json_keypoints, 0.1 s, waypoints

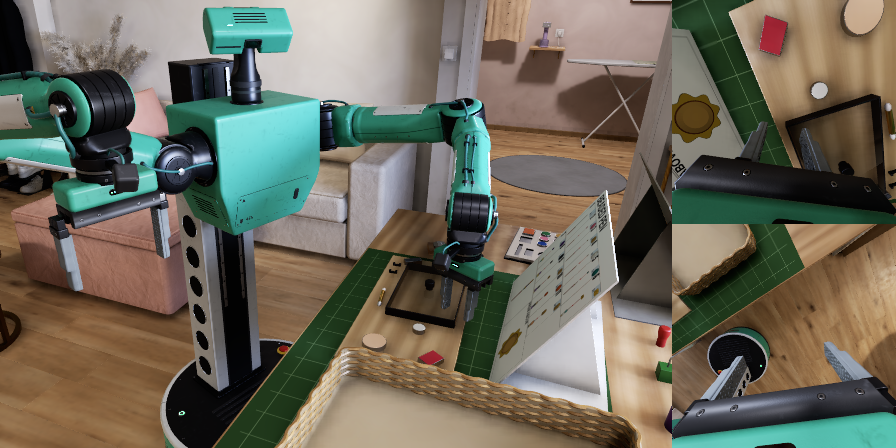R 445 -532 304, 0 0 -100, 0 -100 0, 110. L 652 26 61, -1 1 -100, -99 13 1, 46. Base. Camera 1054 -788 624, -61 68 -40, 74 67 1
{"right": {"points": [445.1, -532.5, 424.3, 444.8, -467.4, 304.3, 444.8, -597.4, 304.2]}, "left": {"points": [653.1, 24.6, 181.5, 619.3, 30.0, 61.8, 684.6, 21.3, 61.1]}, "base": [0.0, 0.0, 0.000]}

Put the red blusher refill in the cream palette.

{"right": {"points": [444.9, -532.6, 424.2, 444.8, -467.5, 304.3, 444.8, -597.5, 304.2]}, "left": {"points": [661.3, -27.8, 181.4, 628.0, -22.6, 61.6, 693.3, -31.6, 61.2]}, "base": [0.2, 0.1, 0.000]}
